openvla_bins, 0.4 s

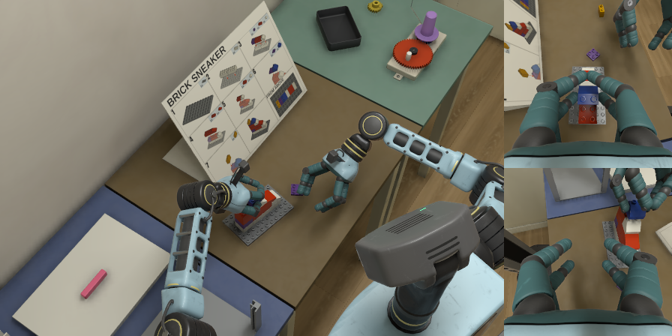R 147 72 1559, -62 76 19, -65 -63 44, 44, tips 19 -30 131, 19 30 131, -19 30 131, -19 -30 131. L 5 58 1559, 54 -1 84, 68 59 -42, 0, tips 19 5 131, 19 -8 131, -19 -21 131, -19 23 131. Base. Camera 1446, -2 -56 -83

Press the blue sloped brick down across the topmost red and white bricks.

128 128 128 128 128 128 99 128 128 128 128 128 128 128 128 128 128 128 128 128 128 129 128 128 128 0 128 127 128 128 128 128 128 128 128 128 128 128 128 128 128
